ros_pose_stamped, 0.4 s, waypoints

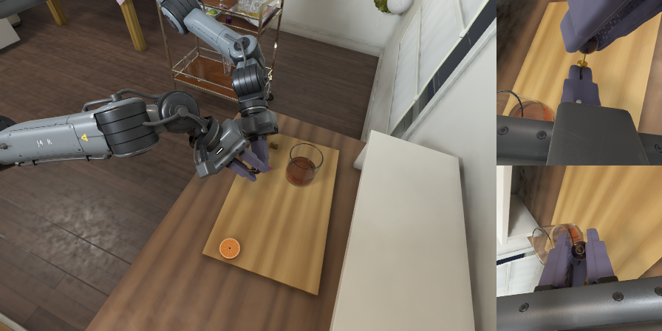R 701 -121 134, 70 23 -68, -48 -56 -68, 20. L 707 -81 100, 50 -67 -54, -84 -25 -47, 1. Camera 791 -435 582, -19 57 -80, 91 40 6
right_pose: {position: {x: 0.7013, y: -0.1211, z: 0.1341}, orientation: {x: -0.832, y: 0.385, z: -0.292, w: 0.272}}
right_gripper: {position: 0.0196}
left_pose: {position: {x: 0.7066, y: -0.0812, z: 0.1004}, orientation: {x: 0.634, y: -0.608, z: 0.471, w: 0.078}}
left_gripper: {position: 0.0015}

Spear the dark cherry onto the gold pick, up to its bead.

right_pose: {position: {x: 0.7023, y: -0.1175, z: 0.1301}, orientation: {x: -0.832, y: 0.385, z: -0.294, w: 0.272}}
right_gripper: {position: 0.0317}
left_pose: {position: {x: 0.7065, y: -0.0818, z: 0.1005}, orientation: {x: 0.634, y: -0.608, z: 0.471, w: 0.078}}
left_gripper: {position: 0.0002}
